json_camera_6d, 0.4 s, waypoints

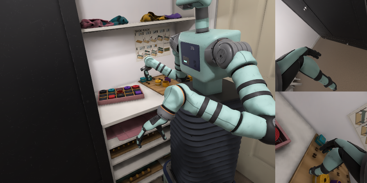R 91 -125 1522, 21 88 43, -29 -36 89, 58, tips 12 4 105, 18 74 105, 3 74 105. L 55 187 635, 9 91 40, 97 -18 18, 81, tips 13 10 103, 18 -89 104, 3 -90 105. Base. Camera 590, -9 -91 -40
{"right": {"position": [0.091, -0.125, 1.522], "rotation": [-0.934, 0.310, -0.176, -0.287, -0.361, 0.887], "gripper": 0.058, "thumb": [0.012, 0.004, 0.105], "index": [0.018, 0.074, 0.105], "middle": [0.003, 0.074, 0.105]}, "left": {"position": [0.055, 0.187, 0.635], "rotation": [-0.237, -0.369, 0.899, 0.967, -0.178, 0.183], "gripper": 0.081, "thumb": [0.013, 0.010, 0.103], "index": [0.018, -0.089, 0.104], "middle": [0.003, -0.090, 0.105]}, "base": [0.000, 0.000, 0.000]}

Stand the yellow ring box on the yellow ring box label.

{"right": {"position": [0.173, -0.149, 1.558], "rotation": [-0.970, 0.108, 0.216, 0.155, -0.406, 0.901], "gripper": 0.059, "thumb": [0.012, 0.003, 0.105], "index": [0.018, 0.075, 0.105], "middle": [0.003, 0.075, 0.105]}, "left": {"position": [0.055, 0.187, 0.635], "rotation": [-0.237, -0.369, 0.898, 0.967, -0.176, 0.183], "gripper": 0.081, "thumb": [0.013, 0.010, 0.103], "index": [0.018, -0.089, 0.104], "middle": [0.003, -0.090, 0.105]}, "base": [0.000, 0.000, 0.000]}
